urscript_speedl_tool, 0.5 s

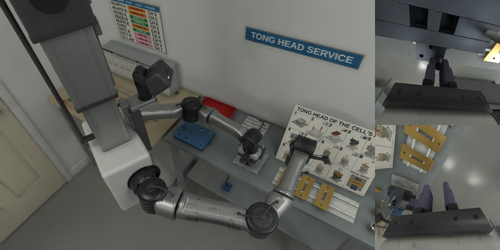R 364 1010 615, 0 100 0, 8 0 -100, 26. L 203 1124 755, 0 100 0, 82 0 -57, 13. Base. Camera 1215, -6 74 67, 100 8 0

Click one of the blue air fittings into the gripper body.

speedl(in_tool([0.000, 0.000, 0.000, 0.00, 0.00, 0.00]), a=5) # right
rq_move(185) # right
speedl(in_tool([0.002, 0.001, 0.006, 0.00, 0.00, 0.00]), a=5) # left
rq_move(179) # left
set_base([0.000, 0.000, 0.000])
